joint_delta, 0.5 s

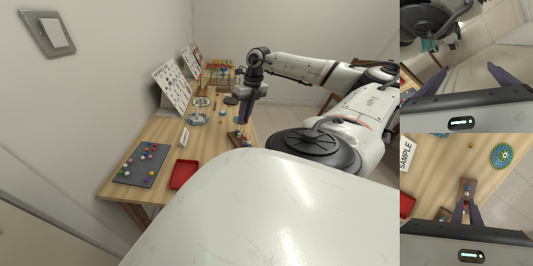R joints 76 119 -73 102 -82 94 25, 202 -622 132, 0 0 -100, -65 -76 0, 17. L joints 21 116 29 136 -35 101 -126, 195 285 290, 0 0 -100, 0 100 0, 128. Torso joints 287. Base. Head -60 39. Camera 113 -74 487, 39 -67 -63, -87 -50 0

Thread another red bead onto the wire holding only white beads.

R492490465491492459497498 B500500500
